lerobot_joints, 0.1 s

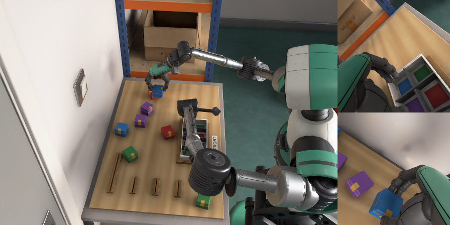R joints 68 47 -37 93 50 -82 25, 636 -276 107, 1 0 -100, 100 4 1, 40, tips 15 19 124, 24 73 125, 7 73 125, -10 42 56, -22 42 51. L joints 115 16 -106 94 108 -38 -13, 467 -140 68, 4 -3 -100, -11 99 -4, 50, tips 15 -14 125, 24 -78 126, 6 -79 126, -10 -40 62, -22 -40 57. Torso joints 180. Base. Camera 345 778 1016, 16 -70 -70, -97 -23 1
{"right_j1.pos": 67.5, "right_j2.pos": 47.1, "right_j3.pos": -37.2, "right_j4.pos": 93.4, "right_j5.pos": 49.9, "right_j6.pos": -81.8, "right_j7.pos": 25.1, "right_grip.pos": 41, "right_thumb_x.pos": 15.1, "right_thumb_y.pos": 18.7, "right_thumb_z.pos": 124.0, "right_index_x.pos": 24.0, "right_index_y.pos": 73.3, "right_index_z.pos": 125.1, "right_middle_x.pos": 6.7, "right_middle_y.pos": 73.4, "right_middle_z.pos": 125.3, "right_ring_x.pos": -9.9, "right_ring_y.pos": 42.1, "right_ring_z.pos": 56.2, "right_little_x.pos": -22.3, "right_little_y.pos": 42.3, "right_little_z.pos": 51.1, "left_j1.pos": 114.8, "left_j2.pos": 16.0, "left_j3.pos": -106.3, "left_j4.pos": 94.0, "left_j5.pos": 108.5, "left_j6.pos": -37.8, "left_j7.pos": -13.5, "left_grip.pos": 52, "left_thumb_x.pos": 15.1, "left_thumb_y.pos": -13.8, "left_thumb_z.pos": 125.0, "left_index_x.pos": 23.8, "left_index_y.pos": -78.1, "left_index_z.pos": 125.9, "left_middle_x.pos": 6.4, "left_middle_y.pos": -78.8, "left_middle_z.pos": 125.8, "left_ring_x.pos": -10.0, "left_ring_y.pos": -40.0, "left_ring_z.pos": 62.2, "left_little_x.pos": -21.7, "left_little_y.pos": -39.8, "left_little_z.pos": 56.9, "t1.pos": 180.2, "forward.pos": 0.0, "left.pos": 0.0, "turn_left.pos": 0.0}

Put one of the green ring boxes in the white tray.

{"right_j1.pos": 62.1, "right_j2.pos": 51.0, "right_j3.pos": -35.7, "right_j4.pos": 109.2, "right_j5.pos": 51.1, "right_j6.pos": -86.3, "right_j7.pos": 33.3, "right_grip.pos": 26, "right_thumb_x.pos": 16.1, "right_thumb_y.pos": 29.1, "right_thumb_z.pos": 122.5, "right_index_x.pos": 23.5, "right_index_y.pos": 67.7, "right_index_z.pos": 124.1, "right_middle_x.pos": 6.5, "right_middle_y.pos": 67.7, "right_middle_z.pos": 123.9, "right_ring_x.pos": -10.0, "right_ring_y.pos": 41.4, "right_ring_z.pos": 56.4, "right_little_x.pos": -22.0, "right_little_y.pos": 42.3, "right_little_z.pos": 51.1, "left_j1.pos": 111.5, "left_j2.pos": 21.7, "left_j3.pos": -101.4, "left_j4.pos": 96.2, "left_j5.pos": 113.7, "left_j6.pos": -45.1, "left_j7.pos": -28.3, "left_grip.pos": 62, "left_thumb_x.pos": 14.9, "left_thumb_y.pos": -9.5, "left_thumb_z.pos": 124.0, "left_index_x.pos": 23.7, "left_index_y.pos": -83.9, "left_index_z.pos": 125.8, "left_middle_x.pos": 6.5, "left_middle_y.pos": -83.6, "left_middle_z.pos": 125.7, "left_ring_x.pos": -10.0, "left_ring_y.pos": -40.1, "left_ring_z.pos": 63.7, "left_little_x.pos": -21.9, "left_little_y.pos": -40.3, "left_little_z.pos": 58.1, "t1.pos": 180.2, "forward.pos": 0.1, "left.pos": -0.1, "turn_left.pos": 0.0}
